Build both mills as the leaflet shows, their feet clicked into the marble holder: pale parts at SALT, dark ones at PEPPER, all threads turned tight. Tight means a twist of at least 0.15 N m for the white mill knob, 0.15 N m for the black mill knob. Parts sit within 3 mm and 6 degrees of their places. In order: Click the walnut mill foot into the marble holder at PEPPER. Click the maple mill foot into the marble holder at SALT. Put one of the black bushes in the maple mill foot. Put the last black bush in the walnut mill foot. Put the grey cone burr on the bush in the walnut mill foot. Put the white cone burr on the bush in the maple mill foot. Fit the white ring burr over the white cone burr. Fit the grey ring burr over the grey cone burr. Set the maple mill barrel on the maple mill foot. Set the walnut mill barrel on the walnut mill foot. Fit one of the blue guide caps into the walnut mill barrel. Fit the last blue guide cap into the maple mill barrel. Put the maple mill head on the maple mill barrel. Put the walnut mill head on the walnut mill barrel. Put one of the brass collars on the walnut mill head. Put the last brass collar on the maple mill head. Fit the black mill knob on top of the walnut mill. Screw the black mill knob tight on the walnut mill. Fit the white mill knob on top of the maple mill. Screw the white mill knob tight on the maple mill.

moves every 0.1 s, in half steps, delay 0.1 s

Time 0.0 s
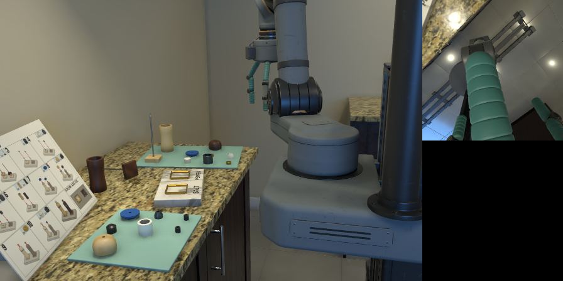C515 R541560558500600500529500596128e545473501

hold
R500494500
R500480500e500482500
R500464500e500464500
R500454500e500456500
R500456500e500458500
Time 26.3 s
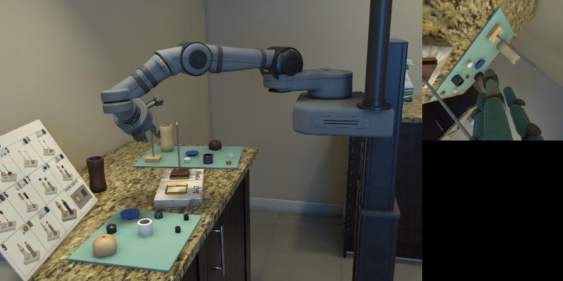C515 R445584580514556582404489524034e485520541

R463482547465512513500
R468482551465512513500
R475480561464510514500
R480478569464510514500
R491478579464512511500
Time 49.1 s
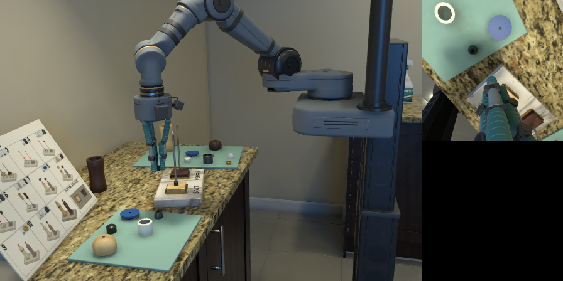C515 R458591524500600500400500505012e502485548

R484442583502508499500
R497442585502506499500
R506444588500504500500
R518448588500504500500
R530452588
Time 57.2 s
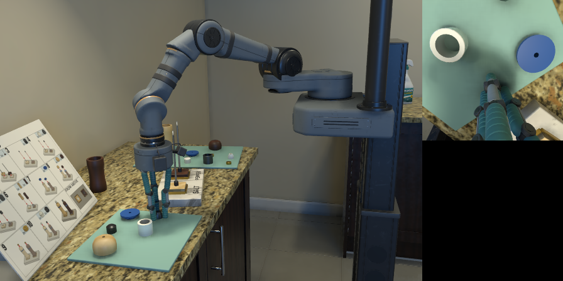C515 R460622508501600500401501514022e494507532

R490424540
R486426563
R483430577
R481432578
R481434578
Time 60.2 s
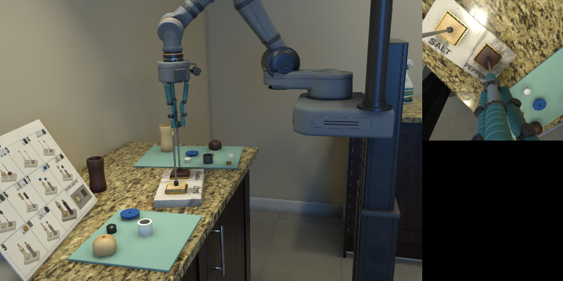C515 R469577576500600500401500514022e518468582

R500604500
R500604500
R500594500
R500568500
R500540500
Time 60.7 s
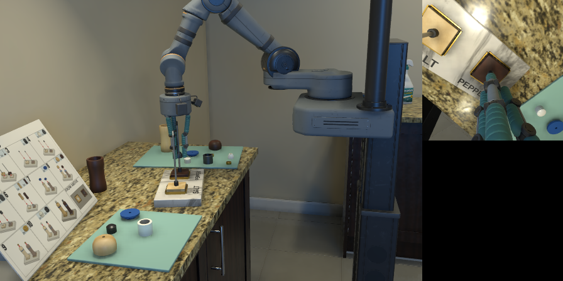C515 R469603576500600501401500514022e503479580

R500518500
hold
hold
R500500500500500500512
hold
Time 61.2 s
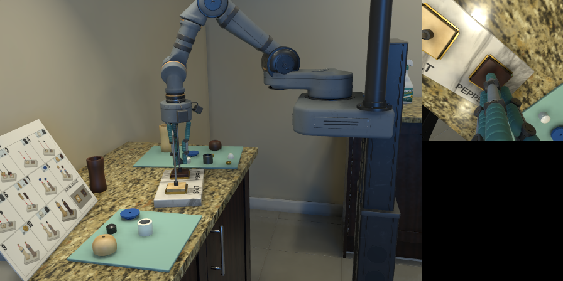C515 R469607576500600501401500514022e500483580

hold
hold
R500494500500500500508
R500464500
R500430500
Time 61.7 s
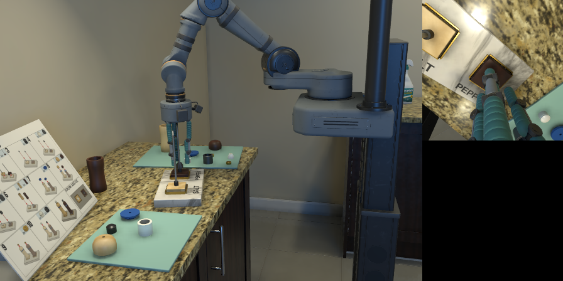C515 R469605576500600501401500514041e500482580

R502406499
R502394499
R500388500
R501390502
R512400511502502499503
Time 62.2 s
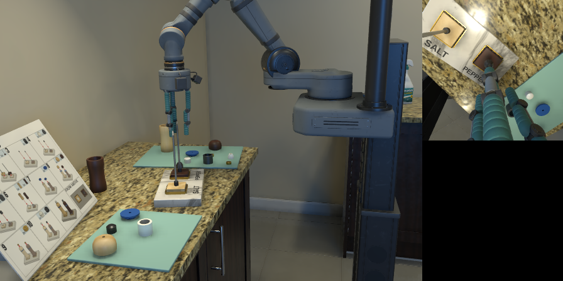C515 R469578576499600500401499514042e515470581

R528416525501506497500
R552462548499510498500
R569508568499514498500
R573538577501516497500
R567550576501516497500
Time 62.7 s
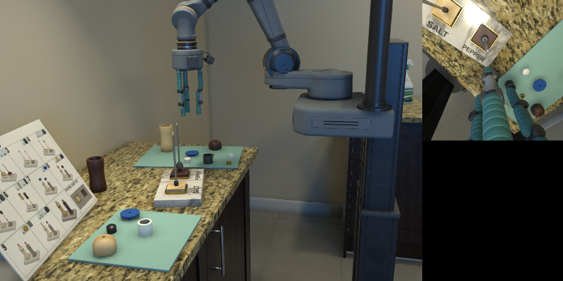C515 R481568588499600500403499522045e531463588

R559560571499520498500
R552566571500522500500
R551570572500522500500
R548570572500520500500
R548570572500520500500
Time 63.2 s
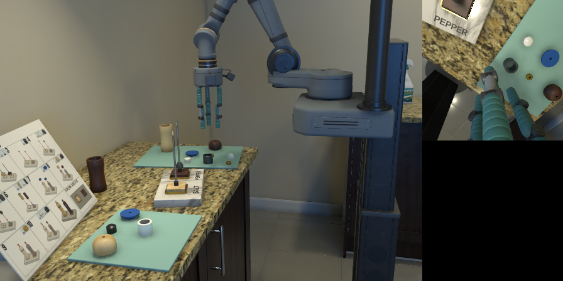C515 R496585607500600500408500540045e532464599

R548570572500520500500
R548570572502520499500
R547570570502520499500
R544566565500520500500
R537558555501516502500e492546574
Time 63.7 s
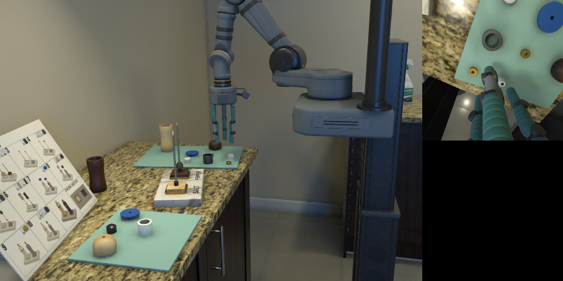C515 R509605626501600499418501557045e524473618

R523546535501510502500e496538550
R510532515e491530527
R501518502e493516512
hold
hold
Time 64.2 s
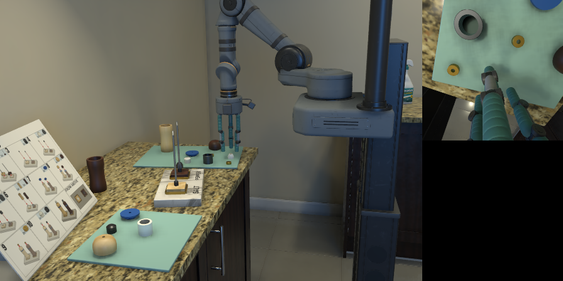C515 R513614633500600500421500562045e521482629

hold
R500522500
R500542500
R500540500500500500500
R500526500500500500468
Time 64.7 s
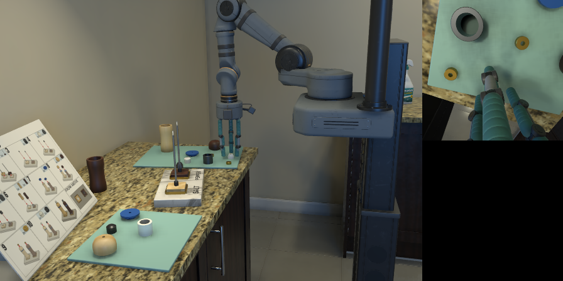C515 R513620633500600500421500562045e518486631

R500514500
hold
hold
hold
hold
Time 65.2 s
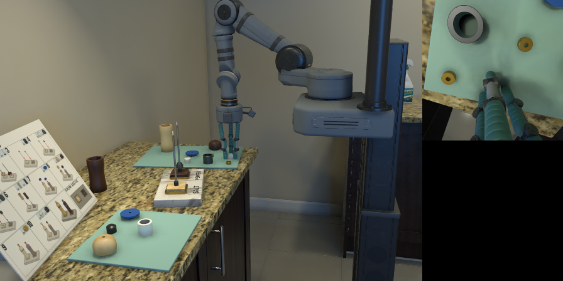C515 R513622633500600500421500562024e516489632

hold
hold
hold
R496470490
R489438479
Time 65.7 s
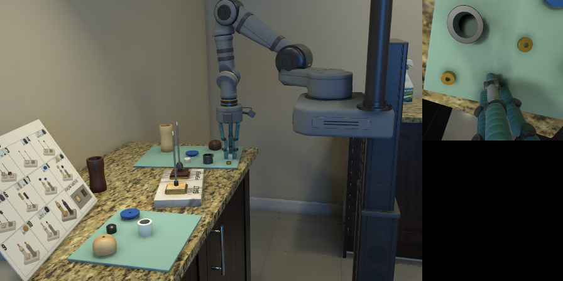C515 R513622633500600500421500562022e516489632

R475430450e533438436
R463438424e527452419
R458442411e517458415
R455442410e514460422
R454444409
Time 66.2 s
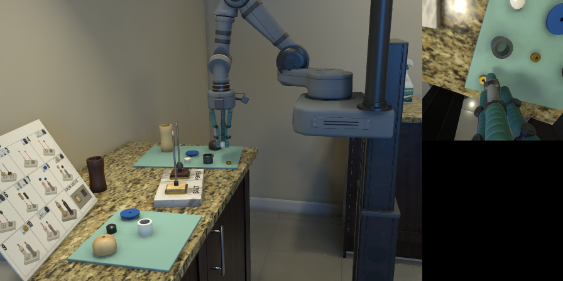C515 R505604616500600501421500562022e522475615

R455446410
R455444410
R455444410
R455444410
R455446410
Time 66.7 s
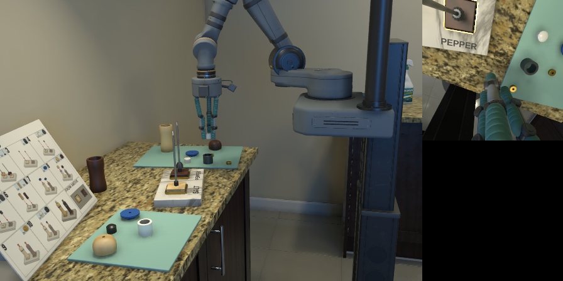C515 R493589592500600500421500562022e526467597

R455444410
R454444409
R455444410
R455444410
R455444410
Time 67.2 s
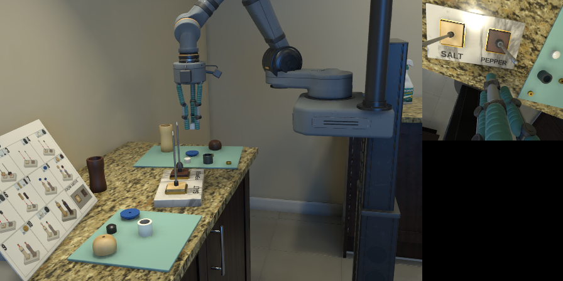C515 R481574569501600500421500562022e526465583

R455446410
R456448416
R462456425
R474482448
R487508473
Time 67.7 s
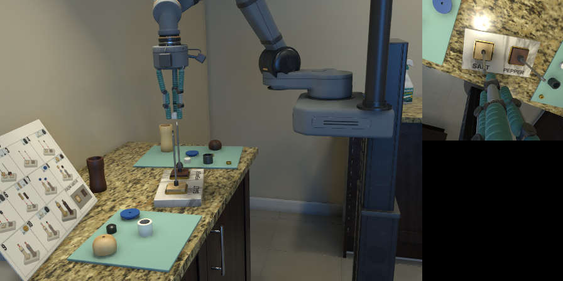C515 R470561547501600500421501561022e521467570

R495512492
hold
hold
hold
R500522500
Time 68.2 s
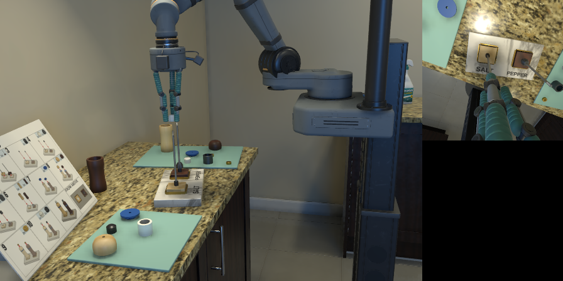C515 R469563545500600500421501562022e519468568

R500542500502500499500
R498546501
R498540501
R501550502
R502568499
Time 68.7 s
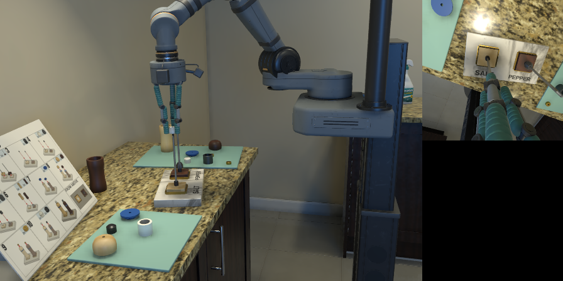C515 R469573545501600501421501562022e516471566

R500592500
R498604501
R500604500499500503500
R501594502
R500568500
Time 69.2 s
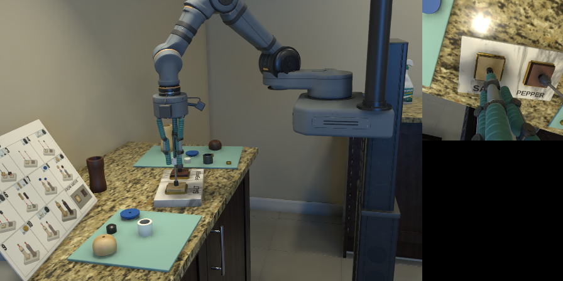C515 R469599545501600501421500562022e506480562

R501542502
R500518500
hold
R500500500
hold
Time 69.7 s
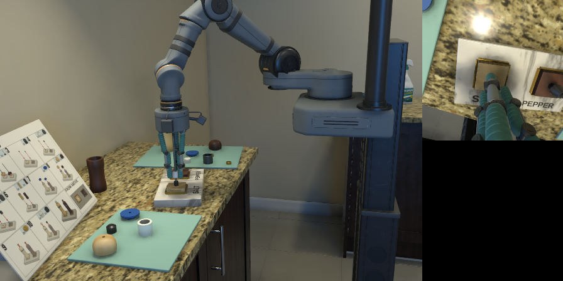C515 R469606545500600501421500562022e501486560

R498500501500500500512
hold
hold
hold
R500494500500500500508
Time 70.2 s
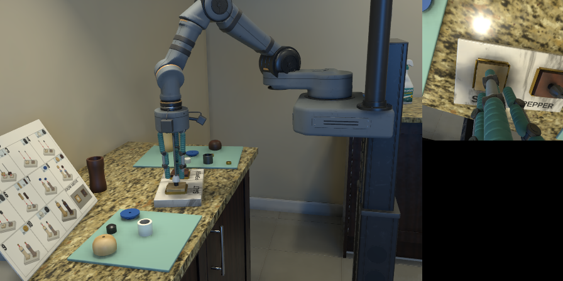C515 R469607545500600501421500562034e501486560

R500468500
R500438500
R503414501
R502402499
R500398500
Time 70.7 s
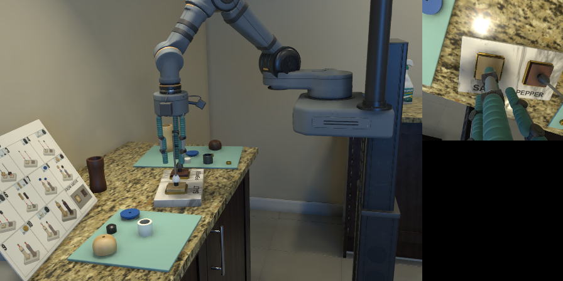C515 R469592545500600500421499562042e507479563

R499398498
R500400496
R496408486501500497516
R484444453
R473488420
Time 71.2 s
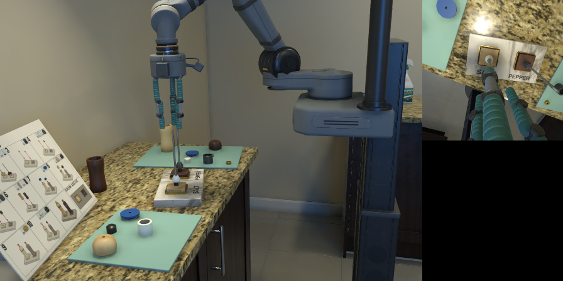C515 R468566543500600500421500562044e517469566

R468520402
R468534402
R473542408
R476550413
R479562419
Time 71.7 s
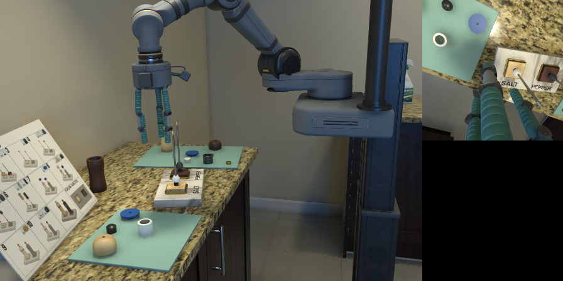C515 R461572518502600501421501561058e508478549

R482572424
R485578429
R487580430
R488580432
R486580433
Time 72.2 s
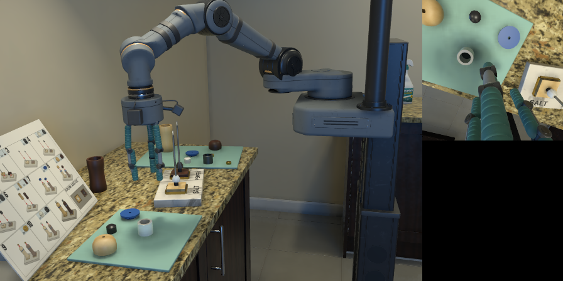C515 R457592499502600501421501562058e500495532

R487576439497500502500
R491568449
R492552469
R496534486
R498516497
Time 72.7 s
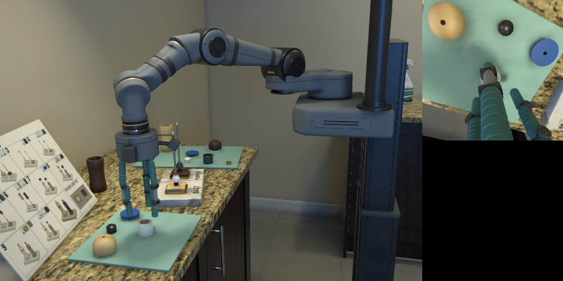C515 R454609487502600501421501561058e497513520

hold
hold
hold
R500518500
R500534500
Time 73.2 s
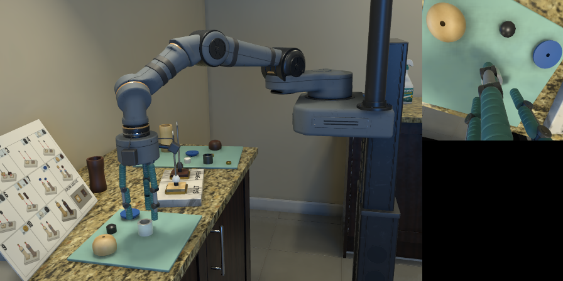C515 R454610486501600500421501562058e496514520

R499532498
R499520498500500500468
R500510500
R500506500
R498502501
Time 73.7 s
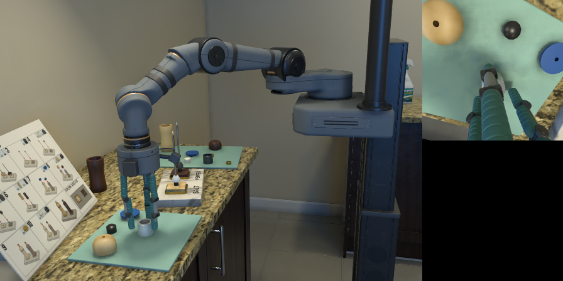C515 R454617486501600500421501561049e496518519

hold
hold
hold
hold
hold
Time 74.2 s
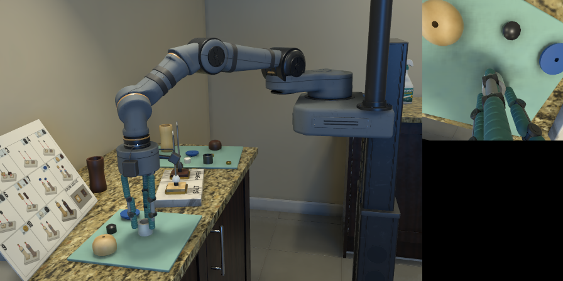C515 R454617486501600500421501561036e496518519

R503468505
R505438516
R513422539500500500500
R520422561
R522424571
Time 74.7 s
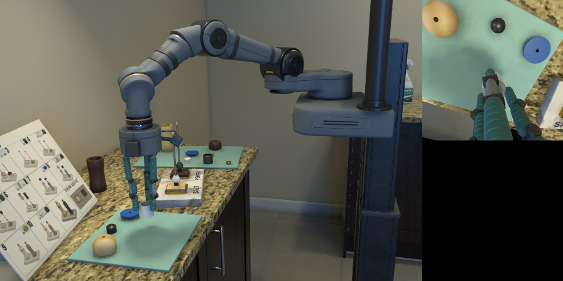C515 R456604492500600500421500561035e497507524

R522428576
R524430575
R524428575
R524428575
R522428576
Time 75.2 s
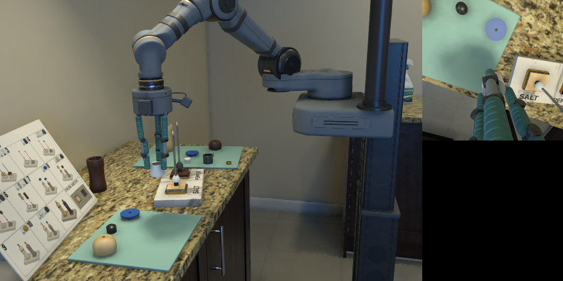C515 R461584512500600499421500562035e504486541

R522428576
R522428576e536460565
R522430576
R521432577
R515442576
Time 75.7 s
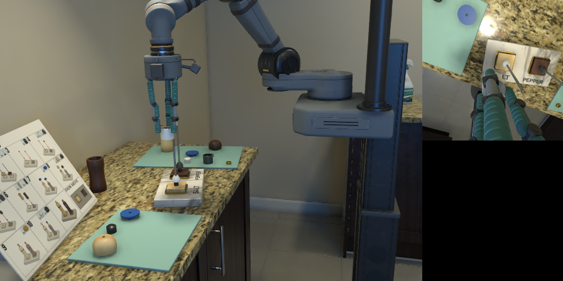C515 R467565532500600499421500561035e515473558

R511458569
R504484547
R501508523
R499514506
hold
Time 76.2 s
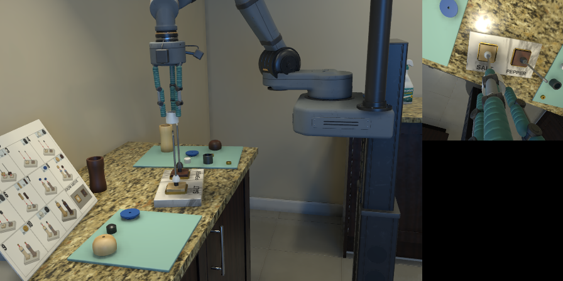C515 R469559545501600500421501562035e520468568

hold
R501498502
R501502502
R500518500
R499534498
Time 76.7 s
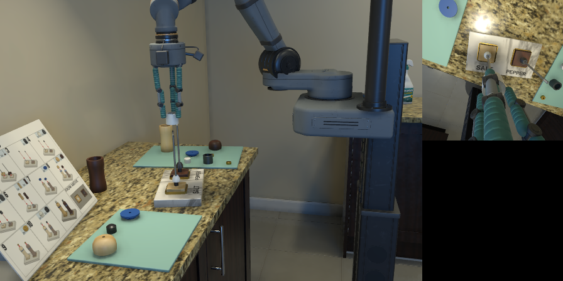C515 R469560545500600500421501561035e520468568

R499540498
R499542498
R500558500
R500576500
R500594500
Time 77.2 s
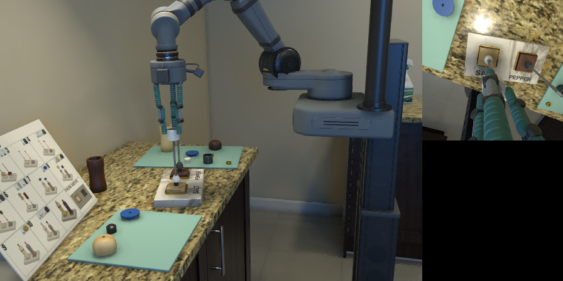C515 R469574545501600500421501562035e516471567

R500602500
R500594500
R501580502
R500564500
R500552500
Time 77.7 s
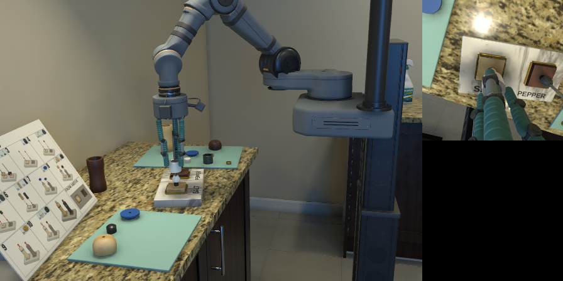C515 R469598545501600500421501562035e506481563

R500540500
R500530500
R502516499
hold
hold
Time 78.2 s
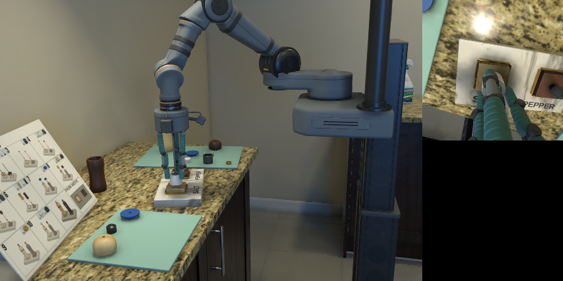C515 R469607545501600500421500562035e502487561

hold
R498500501500500500512
hold
hold
hold
